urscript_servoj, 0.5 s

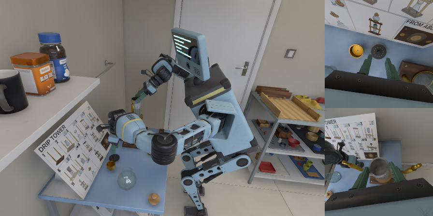R joints 150 5 -86 104 -109 86 -94, 503 94 291, 67 19 -72, 26 -96 0, 57. L joints 126 53 -92 96 86 -84 45, 579 308 76, 12 0 -99, 1 -100 0, 37. Torso joints 271. Base. Camera 302 1025 754, 5 -88 -48, -99 -9 7
servoj([2.6174, 0.0891, -1.4983, 1.8164, -1.8967, 1.5018, -1.6377]) # right
rq_move(123) # right
servoj([2.2063, 0.9195, -1.6080, 1.6824, 1.5002, -1.4623, 0.7818]) # left
rq_move(169) # left
set_torso([0.271])
set_base([0.000, 0.000, 0.0000])

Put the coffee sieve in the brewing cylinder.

servoj([2.5719, 0.0879, -1.5461, 1.8632, -1.9587, 1.4825, -1.5817]) # right
rq_move(159) # right
